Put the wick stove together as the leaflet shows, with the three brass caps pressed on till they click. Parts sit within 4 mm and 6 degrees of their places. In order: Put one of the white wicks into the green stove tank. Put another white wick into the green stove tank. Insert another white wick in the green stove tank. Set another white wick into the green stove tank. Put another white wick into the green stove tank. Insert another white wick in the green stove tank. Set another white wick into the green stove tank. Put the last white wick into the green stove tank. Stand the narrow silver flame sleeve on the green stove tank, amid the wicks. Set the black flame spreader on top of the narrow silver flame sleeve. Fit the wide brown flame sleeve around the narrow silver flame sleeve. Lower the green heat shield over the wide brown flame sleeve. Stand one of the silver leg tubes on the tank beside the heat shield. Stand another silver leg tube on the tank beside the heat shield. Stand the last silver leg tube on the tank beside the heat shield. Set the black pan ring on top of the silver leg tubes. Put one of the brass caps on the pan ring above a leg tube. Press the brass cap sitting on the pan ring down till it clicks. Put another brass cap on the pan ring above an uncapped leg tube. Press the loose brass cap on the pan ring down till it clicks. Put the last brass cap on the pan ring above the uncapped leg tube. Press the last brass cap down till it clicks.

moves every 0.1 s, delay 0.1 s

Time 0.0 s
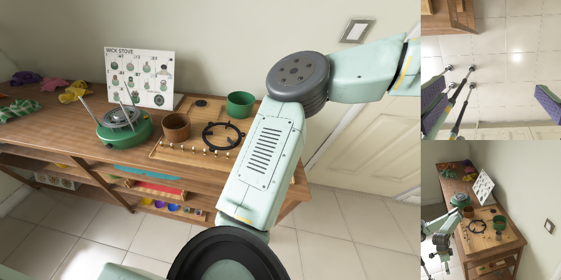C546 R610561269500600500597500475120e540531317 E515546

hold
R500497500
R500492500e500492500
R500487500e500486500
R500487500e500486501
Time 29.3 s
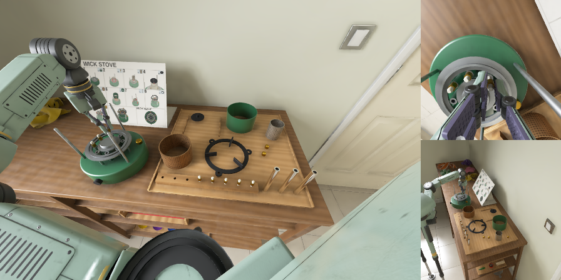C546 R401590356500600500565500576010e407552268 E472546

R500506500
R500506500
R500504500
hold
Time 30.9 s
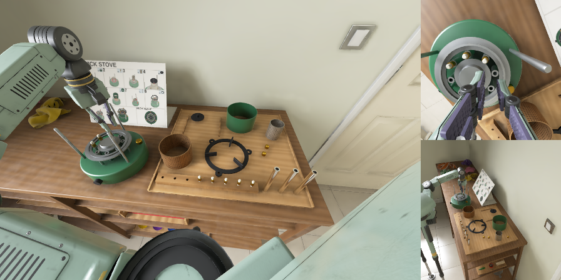C546 R413582350499600501557500582018e408546262 E472546

R557501474500488499500
R556503474500488499500
R556504474499488499500e504487489
R557506474499488499500
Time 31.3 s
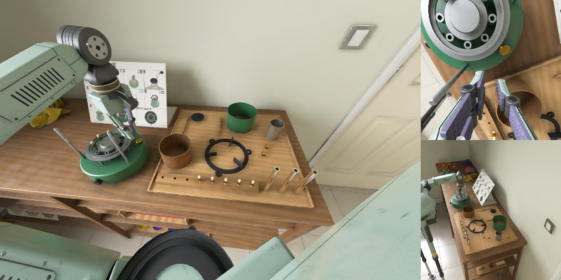C546 R441582337499600501540500592018e409542256 E472546

R556508474499488499500
R557510473499487498500e501498504
R557511474500488498500e500502511
R556513475500489499504e502501516
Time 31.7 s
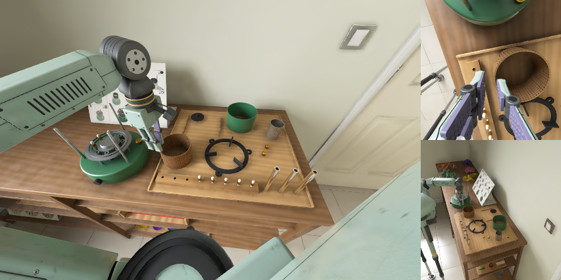C546 R466586326499600500523500597018e410539257 E472546

R554513475499490499500e503504525
R550512477499491499500e503507530
R538509483500492499500e503508528
R526509488500493499500e501510522
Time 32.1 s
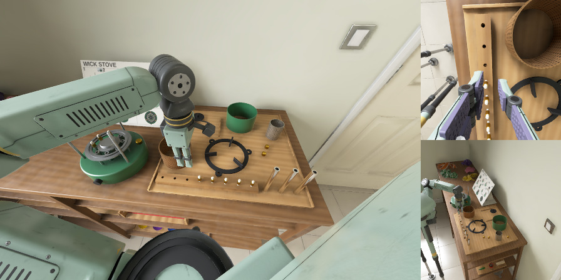C546 R485591318499600500510500599022e412540268 E472546

R512510495e500508512
R504510499499498499500e499506505
R501506500
R500502500500500499500
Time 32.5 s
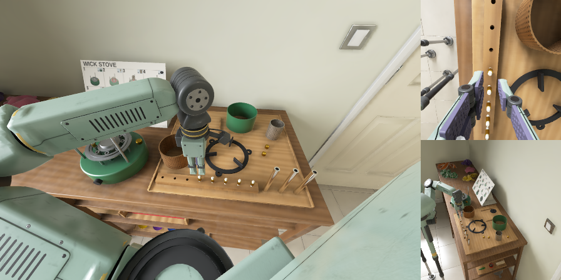C546 R490594316500600500505500600022e412542272 E472546

hold
hold
R500509499
R500518499
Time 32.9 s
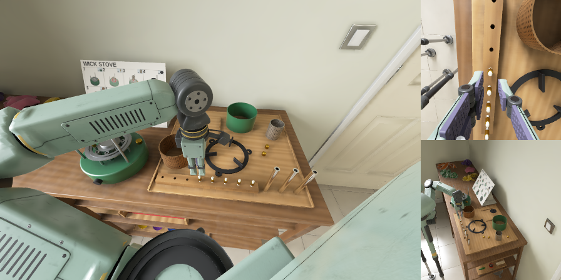C546 R490595316500600500505500600022e411544272 E472546

R500525500
R500528500
R500522500
R500514499500500500485
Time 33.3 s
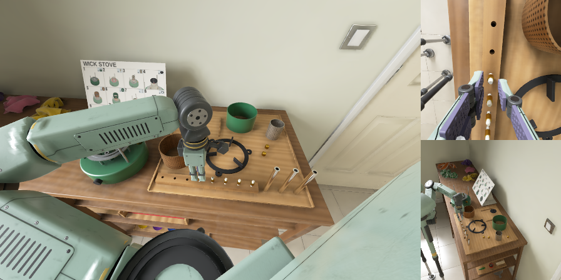C546 R490606315500600500505500600022e410548273 E472546

R500507500
hold
hold
hold
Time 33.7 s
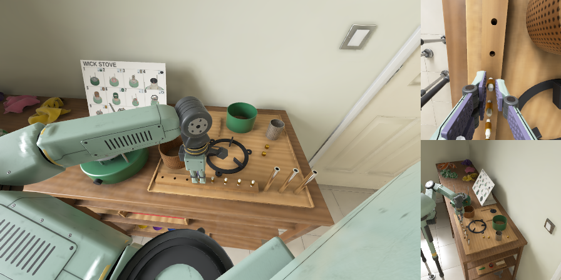C546 R490609315500600500505500600011e410548273 E472546

hold
R500498500500500500496
R500488500
R498476499
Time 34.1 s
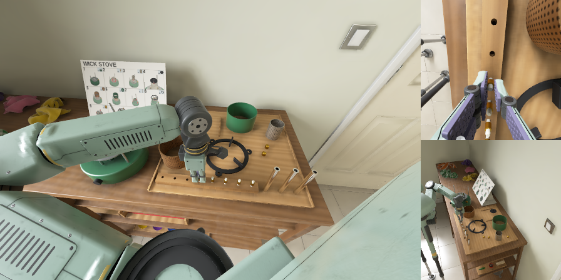C546 R490608315500600500505500600010e410547273 E472546

R490467498
R479464497
R464464495500501500500
R453466493
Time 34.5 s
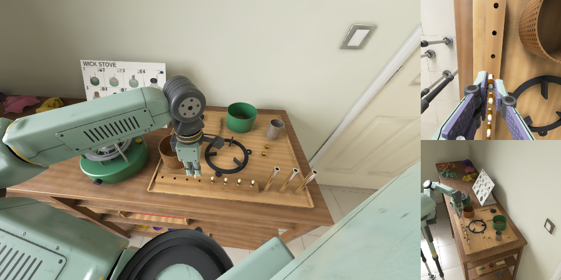C546 R483593314501600500505500600010e408547262 E472546

R447467491e494499450
R446469491499501501500e500490448
R445471493e505486450
R444474497e509484457
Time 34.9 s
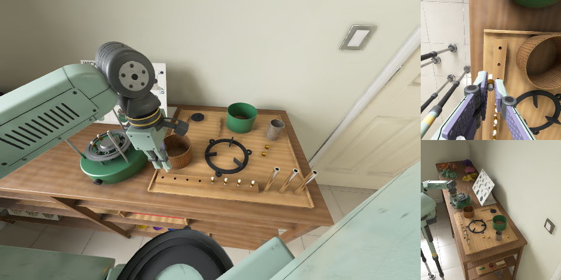C546 R457578310501600500507500600010e407545240 E472546

R443478503500501501500e508487471
R442484509e504495485
R441493517e505491495
R442500524500501501500e502494505
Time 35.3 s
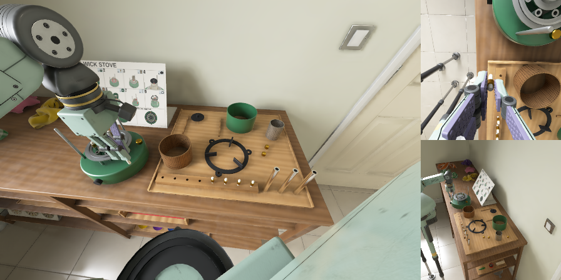C546 R433571314501600500508500600010e410541232 E472546

R444506529e497502517
R445510533
R448513532
R452515530501501502500
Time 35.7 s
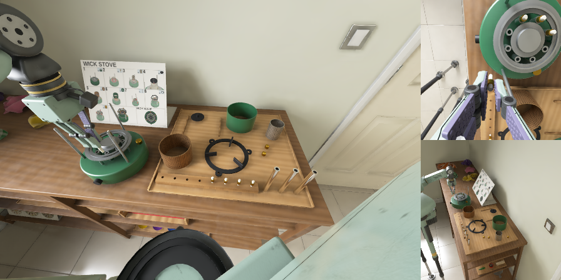C546 R409574327502600499508500600010e407543242 E472546

R465518522
R480521513
R491520506
R497517502
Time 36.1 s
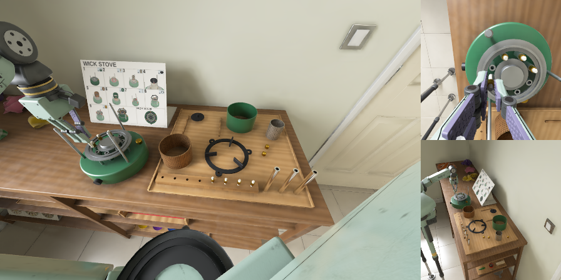C546 R398582333500600500509500600010e406548247 E472546

R499510500
hold
hold
hold
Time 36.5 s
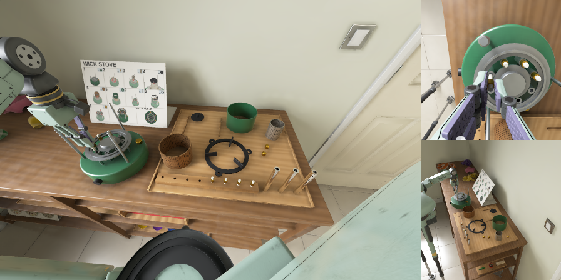C546 R398584333500600500509500600010e405549247 E472546

R501502501
R501504500
R501505500
R500505500
R500506500
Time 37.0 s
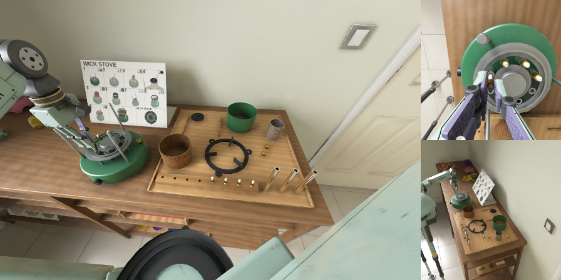C546 R398586333500600500509500600010e405550247 E472546

R500506500
R500505500
R500505500
R500506500
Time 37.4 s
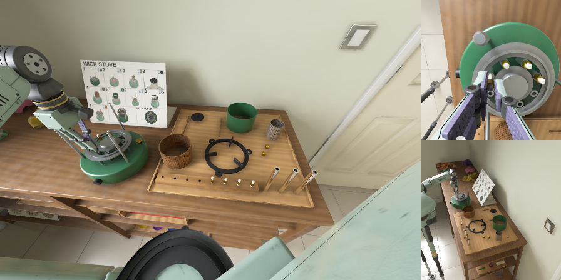C546 R399589333500600500509500600010e405551246 E472546

R500506500
R500505500
R500505500
R500506500
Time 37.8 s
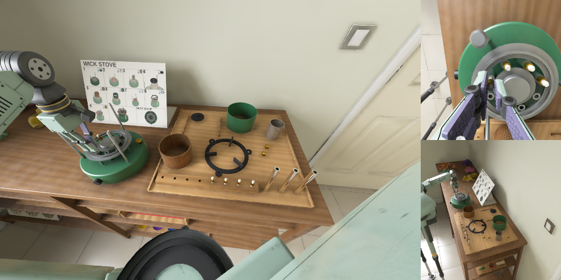C546 R398591333500600500509500600010e404553246 E472546

R500504500
hold
hold
R500500500500500500510
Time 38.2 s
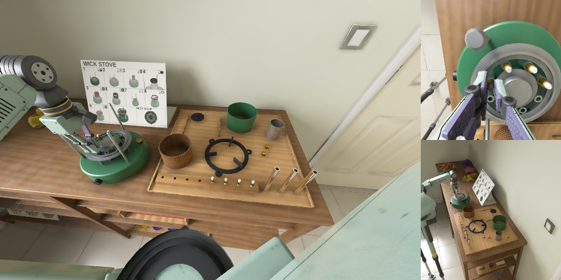C546 R398592333500600500509500600010e404553246 E472546

R500500500500500500508
hold
hold
R500496500
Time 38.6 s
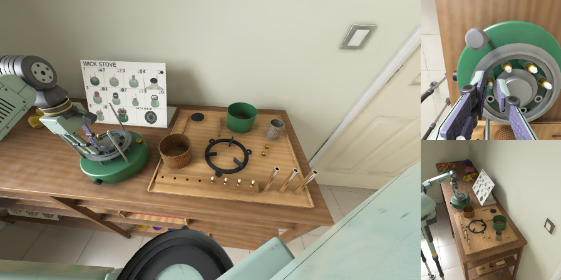C546 R398592333500600500509500600018e404553246 E472546

R501485499
R507476493
R519475481
R532480469
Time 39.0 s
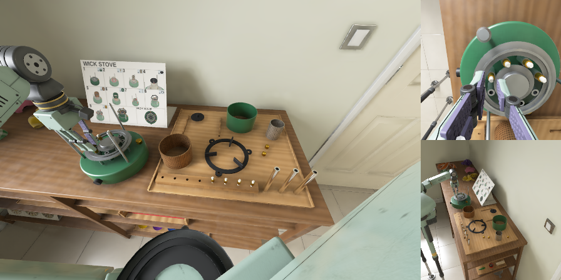C546 R403584329500600501509499600018e405549242 E472546

R540490464499499500500
R547498465
R553503472499499499500
R557505480e505492486
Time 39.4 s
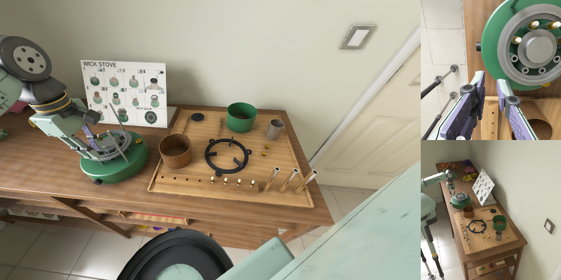C546 R419581317499600500508500600018e408547230 E472546

R560507488500499499500
R561508494
R561508499
R562508501499499498500
